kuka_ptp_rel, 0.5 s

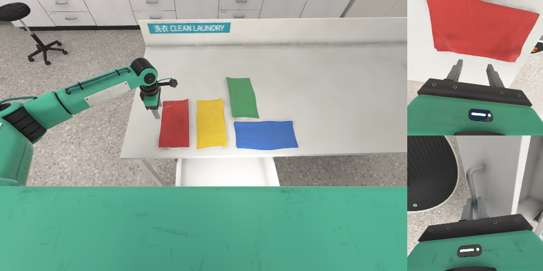R joints 20 30 -122 119 -27 -99 25, 132 -106 706, 54 0 -84, 84 2 54, 12. L joints 61 39 -76 94 67 -87 -35, 595 203 890, 0 0 -100, -100 -3 0, 58. Torso joints 719. Base. Head 0 60. Camera 121 0 1493, 50 0 -87, 0 -100 0

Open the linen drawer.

R: PTP_REL {A1 -1.12, A2 0.10, A3 -0.24, A4 0.24, A5 -0.16, A6 0.01, A7 0.27}
R: GRIP(0.0)
